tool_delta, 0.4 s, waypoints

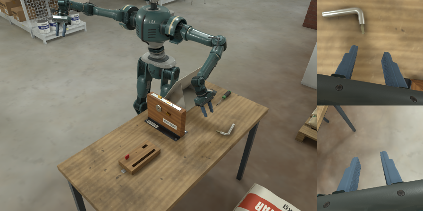R -652 668 1667, -12 82 -56, -98 -1 20, 36. L 300 985 1230, 36 90 -23, -76 14 -63, 43. Base. Camera 1131, 0 60 80, 100 0 0

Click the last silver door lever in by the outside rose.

R500500500 L516469616505509461500 B500500500
